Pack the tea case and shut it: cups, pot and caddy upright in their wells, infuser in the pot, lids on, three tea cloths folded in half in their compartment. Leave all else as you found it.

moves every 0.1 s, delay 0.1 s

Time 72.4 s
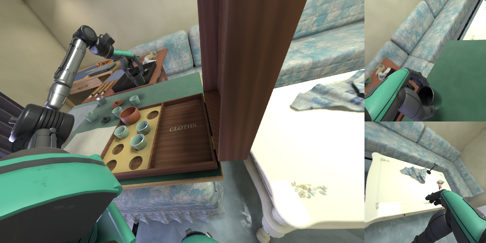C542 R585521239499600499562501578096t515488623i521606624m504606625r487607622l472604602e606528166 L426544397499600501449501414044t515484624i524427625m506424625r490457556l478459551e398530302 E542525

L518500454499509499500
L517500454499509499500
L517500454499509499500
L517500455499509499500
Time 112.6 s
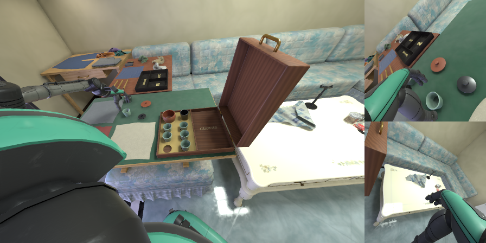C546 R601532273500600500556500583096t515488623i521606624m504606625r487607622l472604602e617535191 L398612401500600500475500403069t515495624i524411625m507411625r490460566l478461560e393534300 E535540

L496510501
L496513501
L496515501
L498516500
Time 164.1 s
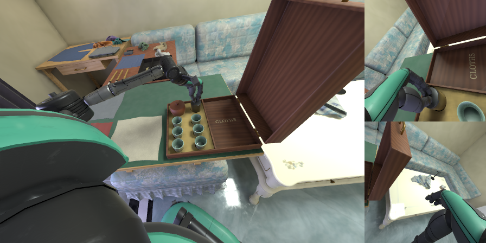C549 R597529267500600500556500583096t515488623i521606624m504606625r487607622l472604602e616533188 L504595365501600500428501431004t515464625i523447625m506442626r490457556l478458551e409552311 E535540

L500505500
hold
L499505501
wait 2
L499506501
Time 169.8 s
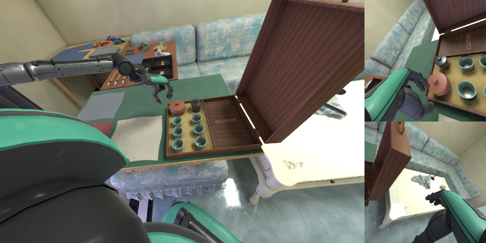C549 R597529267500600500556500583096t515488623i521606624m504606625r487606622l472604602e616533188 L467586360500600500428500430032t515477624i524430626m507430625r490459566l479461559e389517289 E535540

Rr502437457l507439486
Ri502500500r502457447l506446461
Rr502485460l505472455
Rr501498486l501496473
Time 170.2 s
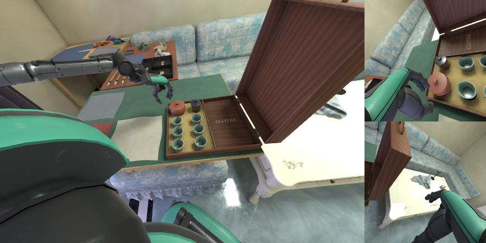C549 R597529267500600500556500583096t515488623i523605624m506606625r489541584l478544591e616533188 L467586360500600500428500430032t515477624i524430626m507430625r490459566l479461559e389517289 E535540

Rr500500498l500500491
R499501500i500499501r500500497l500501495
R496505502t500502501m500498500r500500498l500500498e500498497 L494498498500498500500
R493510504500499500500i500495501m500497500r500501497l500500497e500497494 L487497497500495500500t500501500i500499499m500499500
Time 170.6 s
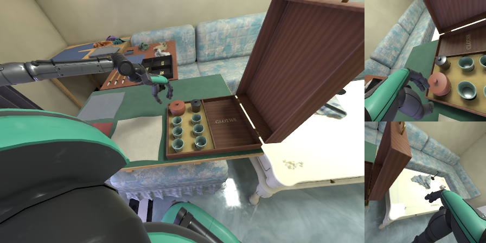C549 R596529267500600500556500583096t515488623i524605624m506606625r490540569l479539563e616533188 L467586360500600500428500430032t515477624i524430626m507430625r490459566l479461559e389517289 E535540

R489515505t500504501m500495500e500500497 L480495496500492500500
R485519507500499500500t500506501i500497500m500495500e500503502 L473493495500490500500t500502500i500498500m500498500
R482524509500499500500t500507501i500501499m500495500e500507505 L465491494500488500500
R479527510500498500500t500506500i500500498m500493500 L460491493500486500500t500502500i500498500m500498500
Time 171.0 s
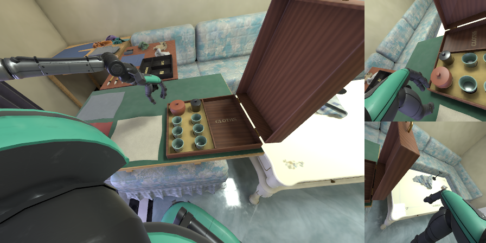C550 R592535270500600499555501584092t515492624i523596627m506602625r490540566l479539560e616533187 L459584358500600500436500423034t515478624i524429625m507428625r490459566l479461559e387510282 E535540

R478529510500498500500t500504500i500497498 L458491493500484500500
R478530511500498500500t500506500m501493500 L457490493500484500500t500502500i499498500m500498500
R479529511501498500500i500493499 L457490493499484501500
R479529511501498500500t500507500m500493500 L457490493499485501500t500502500i500498500m500498500
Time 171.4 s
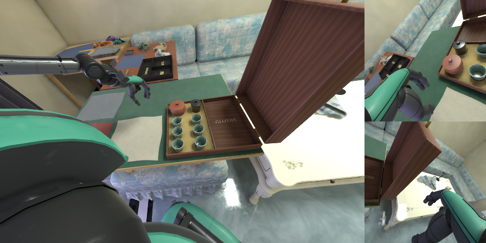C549 R583547274500600499553500585079t515499625i523592626m506594625r490541566l479539560e616537191 L441580355500600501455501411038t515480624i524427625m507426625r490459566l479461559e387500269 E535540

R479528511500498500500t500510500i500491500m500489500 L458490493500485500500
R479528510t500511500m500488500 L459490494500485500500t500502500i500498500
R481525509500499500500t500510500m500495500 L465491495500487501500e501499479
R484521508t500503500i500495500m500495500 L471493496500490501500m500499500e497507482
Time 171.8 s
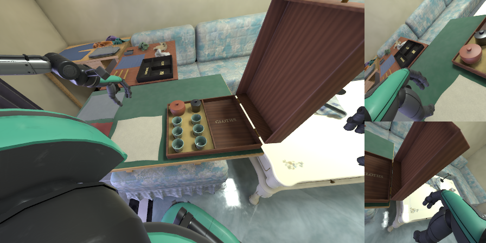C549 R574560279500600500550500586058t515510625i523584625m506583625r490541566l479539560e615542198 L423576352501600500476500403042t515481624i524425625m507425625r490459566l479461559e388495256 E535540

R488516506500499500500t500503500i500495500m500496500 L479495497500493501500e496508487
R492510504t500503500i500495500 L485496498500495500500e497506491
R496505502t499500500i500499500m500499500 L492498499500497500500e498503496
Rt500508499i500496500m500496499r500500499l500500499 Le500501499
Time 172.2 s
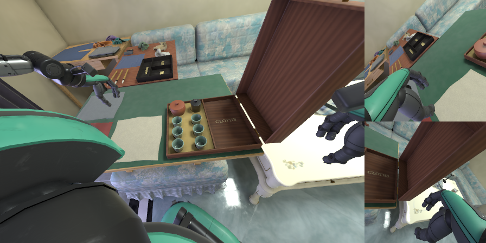C550 R568567281500600500549500587048t515515625i523578625m506577625r490541566l479539560e614546202 L413574350500600500488500401044t515482624i523424625m507424625r490459566l479461559e387498250 E535540

Rt500501500i500499500m500499500r500499500
Rt500506499i500497499m500497499
Rt500498500i500501500m500501500r500500501l501500500
hold
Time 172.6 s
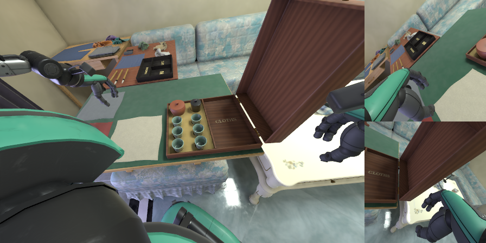C550 R568567281500600500549500587040t515520624i523575625m506575625r490540566l478539559e614546202 L413573350500600500489500401044t515482624i523424625m507424625r490459566l479461559e387498250 E535540

Rm500502501 L501500500
L504500500 B499501501
L507500501 B498503502
L509500502500501500500 B497505504
R499499500500499500500 L511500503 B496506505
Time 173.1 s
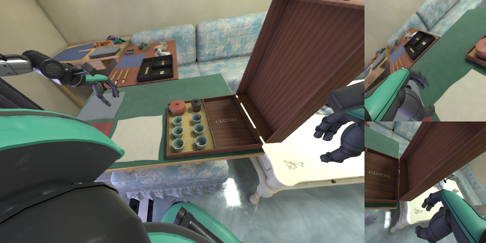C550 R568567281500600500549500587044t515518624i523577625m506577625r490540566l479539559e614546202 L414573350500600500489500401044t515482624i523424625m507424625r490459566l479461559e386497250 E535540

L514500503500501500500 B494507506
L518500503500502500500 B493508507
R500500499 L520499504500502500500 B493510508
L522499505500502500500 B492511509
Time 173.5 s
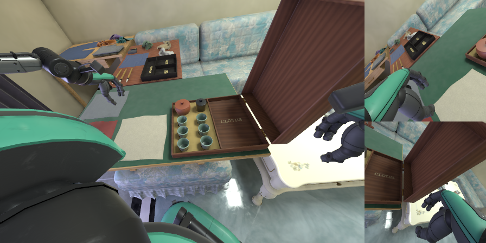C550 R568567281500600500549500587044t515517624i523577625m506577626r490540566l479539559e614546202 L420573352500600500487500401044t515482624i523424625m507424625r490459566l479461559e387497254 E535540

L524501505500502500500 B491511510
L525501504500502499500 B491512511
L526499503500502499500 B491513511
L527499505500502500500 B491513511
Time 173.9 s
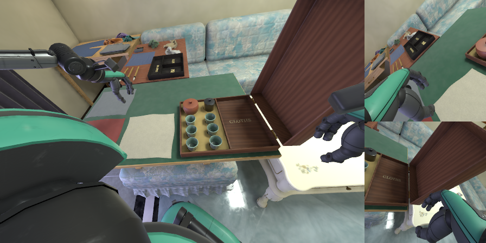C550 R568567281500600500549500587044t515517624i523577625m506577626r490540566l479539559e614546202 L431573354500600500484500401044t515482624i523424625m507424625r490459566l479461559e387497260 E535540

L527500505500502500500 B490513511
L528500504500502500500 B490513511
L527500503500502500500 B490513511
L526499503501502500500 B491512510
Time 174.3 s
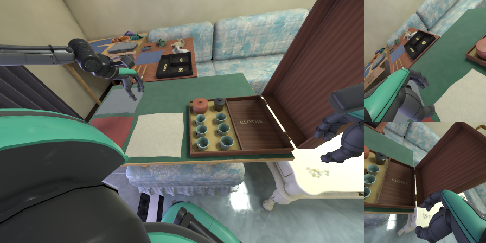C550 R568567281500600500549500587044t515517624i523577625m506577626r490540566l479539559e613546202 L441573356500600500481500402044t515482624i523424625m507424625r490459566l479461559e386499268 E535540

L525500503501502500500 B491512510
L524500503500502499500 B492511510
L522500502500502499500 B492510509
L519499502500502500500 B493509508
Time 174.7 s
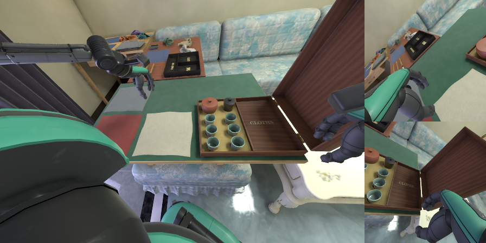C550 R568567281500600500549500587044t515517624i523577625m506577626r490540566l479539559e614546202 L453573357500600500478500402044t515482624i523424625m507424625r490459566l479461559e388503277 E535540

L517499501 B494509507
L515499501500501500500 B495507506
L512500501 B496506504
L509500501500501500500 B497504503
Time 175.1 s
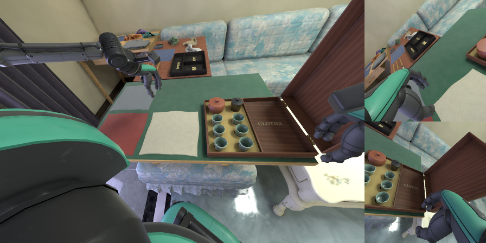C550 R568567281500600500549500587044t515517624i523577625m506577626r490540566l479539559e614546202 L461573358500600500476500403044t515482624i523424625m507424625r490459566l479461559e389507283 E535540

L506500500 B498503502
hold
L502499499 B500500501
L504499499 B500500502
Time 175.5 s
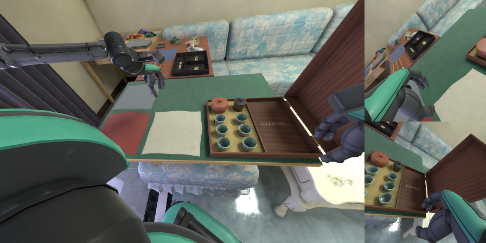C550 R568567281500600500549500587044t515517624i523577625m506577626r490540566l479539559e614546202 L463573358500600500475500403044t515482624i523424625m507424625r490459566l479461559e389509286 E535540

L506500500500501500500 B500501504
L507500500500502500500 B499502506
L509500501 B499502508
L512499500500502499500 B500502509
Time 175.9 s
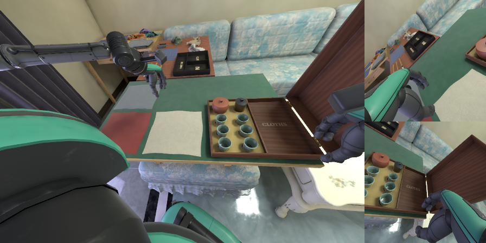C550 R568567281500600500549500587044t515517624i523577625m506577626r490540566l479539559e614546202 L466573358499600500474500403044t515482624i523424625m507424625r490459566l479461559e389510287 E535540

L514500500500502500500 B500503511
L516500500500502500500 B499503513
L518500500500503500500 B499503514
L519499499501504500500 B500504515
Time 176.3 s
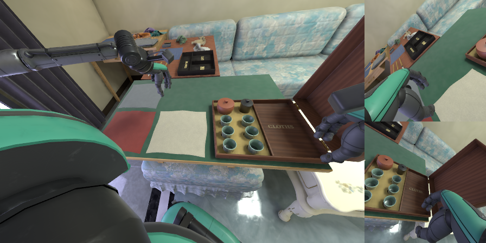C550 R568567281500600500549500587044t515517624i523577625m506577626r490540566l479539559e614546202 L472573358500600500471500404044t515482624i523424625m507424625r490459566l479461559e390516292 E535540

L522500499501504500500 B499505516
L523500500500503500500 B499505518
L524500499500503499500 B499505519
L525499498500504499500 B499505520
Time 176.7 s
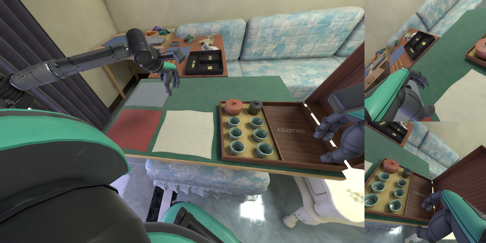C550 R568567281500600500549500587044t515517624i523577625m506577626r490540566l479539559e614546203 L480573358499600500466500406044t515482624i523424625m507424625r490459566l479461559e393530300 E535540

L527500497500504500500 B499505521
L528500497500504500500 B499505522
L529500496500505500500 B499506523
L530499496500505500500 B499506524
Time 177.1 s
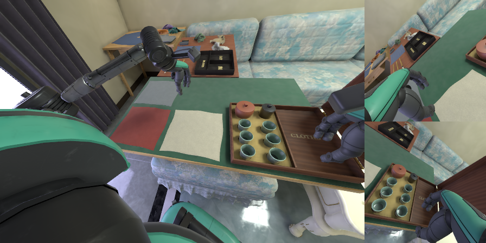C550 R568567281500600500549500587044t515517624i523577625m506577626r490540566l479539559e614546202 L492573357500600500461500408044t515482624i523424625m507424625r490459566l479461559e404548309 E535540

L530499495500505500500 B499506524
L531500494500505500500 B499506524
L532500493501505500500 B499506524
L531500493501505500500 B499506525
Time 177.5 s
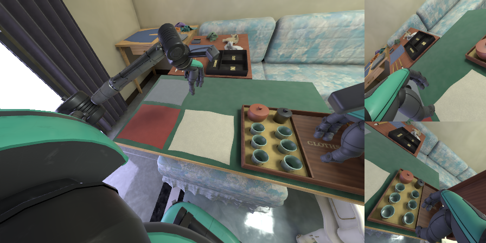C550 R568567281500600500549500587044t515517624i523577625m506577626r490540566l479539559e614546203 L504573356500600499454499411044t515482624i523424625m507424625r490459566l479461559e416557314 E535540

L530500492500505500500 B498506525
L530499492500505499500 B498507525
L530499491500505499500 B499507524
L529499491500505500500 B499506524
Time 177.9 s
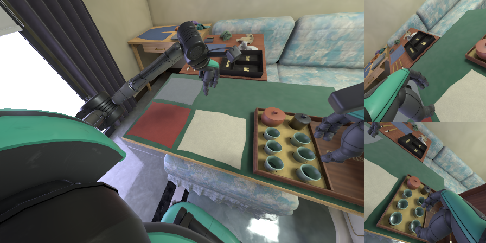C550 R568567281500600500549500587044t515517624i523577625m506577626r490540566l479539559e614546203 L517573353499600500448500415044t515482624i523424625m507424625r490459566l479461559e428561318 E535540

L529500491500505500500 B499505523
L528500490500504500500 B499506523
L527499490500504499500 B499506522
L525500491500504499500 B499505521
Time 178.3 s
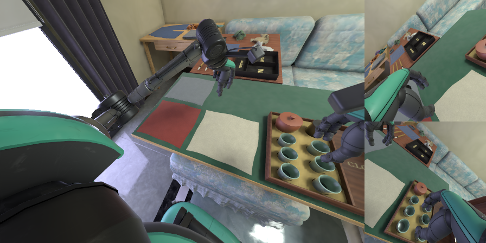C550 R568567281500600500549500587044t515517624i523577625m506577626r490540566l479539559e614546202 L531573349499600500441500419044t515482624i523424625m507424625r490459566l479461559e441563321 E535540

L523500491500504500500 B499505520
L523500490500504500500 B499505519
L521499490501504500500 B499505518
L519499491500504500500 B499504517
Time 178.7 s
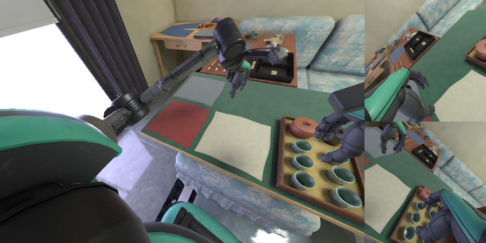C550 R568567281500600500549500587044t515517624i523577625m506577626r490540566l479539559e614546203 L541573345500600500437499422044t515482624i523424625m507424625r490459566l479461559e449564321 E535540

L518499492500503499500 B499504516
L516500492500503499500 B500503514
L514500492 B500503512
L513500494500502500500 B499503511
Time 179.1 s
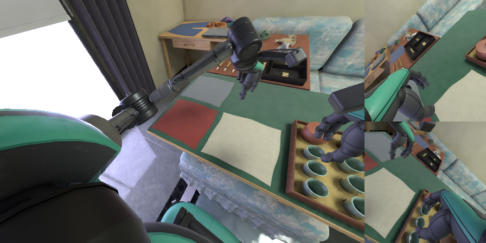C550 R568567281500600500549500587044t515517624i523577625m506577626r490540566l479539559e614546202 L550573341500600500433500426044t515482624i523424625m507424625r490459566l479461559e457564321 E535540

L510500495500502500500 B499503509
L507498495 B500502508
L506499496500501500500 B500501506
L505500498500501500500 B500501504
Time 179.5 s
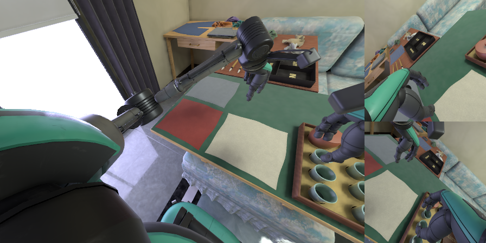C550 R568567281500600500549500587044t515517624i523577625m506577626r490540566l479539559e614546202 L554573339500600500431500428044t515482624i523424625m507424625r490459566l479461559e461563320 E535540

L503500498 B500501502
L501499499
hold
hold
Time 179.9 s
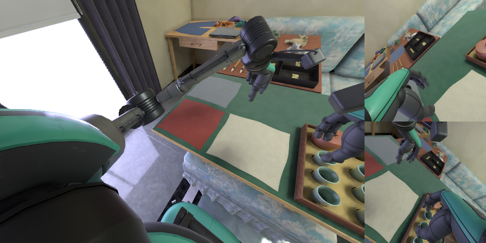C550 R568567281500600500549500587044t515517624i523577625m506577626r490540566l479539559e614546202 L556573338500600500430500428044t515482624i523424625m507424625r490459566l479461559e462563320 E535540

E499500
E486501
E459503
E425505
E399506
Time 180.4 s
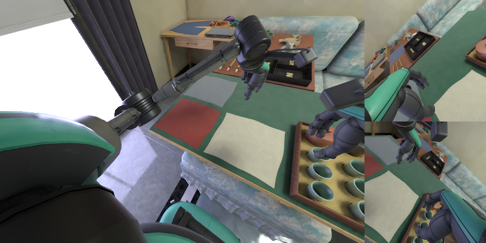C550 R565567285500600500544500590044t515517624i523577625m506577626r490540566l479539559e615546208 L550573341500600500434500425044t515482624i523424625m507424625r490459566l479461559e457563318 E532540

E391506
E402505
E432504
hold
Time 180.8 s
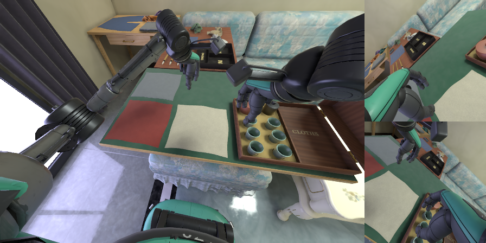C554 R535566307500600500503500600044t515517624i523577625m506577626r490540566l479539559e613545258 L498572352500600500471500404044t515482624i523424625m507424625r490459566l479461559e423562293 E507542

hold
hold
hold
hold
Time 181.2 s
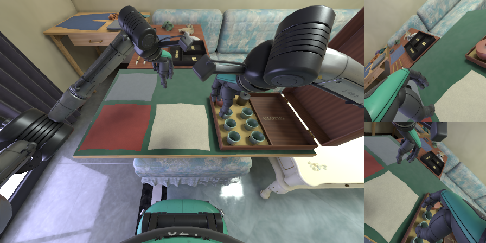C554 R525566311500600500491500600044t515517624i523577625m506577626r490540566l479539559e608544272 L483572351500600500483500401044t515482624i523424625m507424625r490459566l479461559e416562283 E500542

hold
R499504503500499500500 L497503496
R498510507 L492507491
R497516512500498500500 L487511486
R496520515500497500500 L484514482
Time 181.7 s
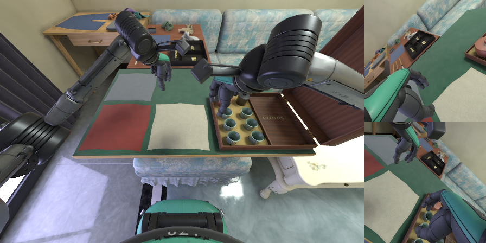C554 R524569313500600500489500599044t515517624i523577625m506577626r490540566l479539559e608545272 L480574349500600500483500401044t515482624i523424625m507424625r490459566l479461559e414563282 E500542

R496523517500497500500 L482516479
R496525518500496500500 L481518478
R496525518501496500500 L483519478
R497526516501497500500 L487520478500499500500
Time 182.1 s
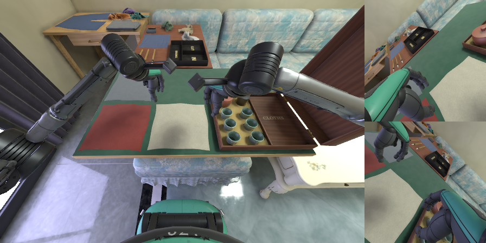C554 R522579321500600499484501599044t515517624i523577625m506577626r490540566l479539559e607549271 L473581340500600500483500401044t515482624i523424625m507424625r490459566l479461559e405567273 E500542

R498526513 L493522480
R499526509 L498523482
R500525506 L500523484
R501524504 L502521485
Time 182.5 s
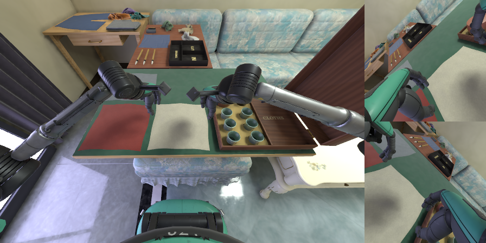C554 R522590326500600500482500598044t515517624i523577625m506577626r490540566l479539559e606553271 L470591331500600500484500401044t515482624i523424625m507424625r490459566l479461559e398571264 E500542

R501520503500499500500 L502517488
R501514502 L502513491
R500507501 L501507495
hold
